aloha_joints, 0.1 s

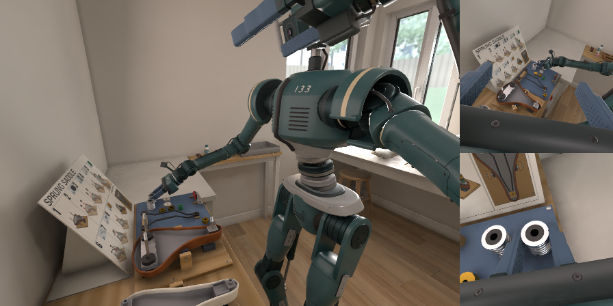R joints 1 44 -17 92 13 -28 -145, 538 -391 31, 84 -4 -54, -4 -100 1, 30. L joints 47 59 14 118 -58 87 -10, 348 245 549, 37 -87 -32, -92 -38 -2, 110. Torso joints 483. Base. Camera 539 553 480, -36 -89 -28, -92 38 -2
[0.822, 1.022, 0.245, 2.055, -1.016, 1.520, -0.168, 1.00, 0.024, 0.769, -0.299, 1.604, 0.228, -0.492, -2.525, 0.27, 0.483, 0.000, 0.000, 0.000]

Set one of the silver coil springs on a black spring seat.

[0.820, 1.022, 0.247, 2.056, -1.015, 1.521, -0.168, 1.00, -0.019, 0.811, -0.267, 1.709, 0.232, -0.554, -2.494, 0.18, 0.483, 0.000, 0.000, 0.000]
